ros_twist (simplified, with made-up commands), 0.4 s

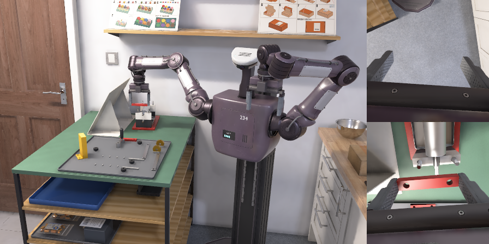R -72 -747 172, 0 0 -100, -52 86 0, 95. L 259 164 384, 0 0 -100, 0 100 0, 110. Base. Camera 1506 655 779, -78 -53 -33, -57 82 2

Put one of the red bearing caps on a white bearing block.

right_twist: {linear: {x: -0.055, y: 0.020, z: -0.045}, angular: {x: 0.00, y: 0.00, z: 0.00}}
right_gripper: {position: 0.085}
left_twist: {linear: {x: -0.001, y: 0.000, z: 0.000}, angular: {x: 0.00, y: 0.00, z: 0.00}}
left_gripper: {position: 0.110}
cmd_vel: {linear: {x: 0.000, y: 0.000}, angular: {z: 0.000}}
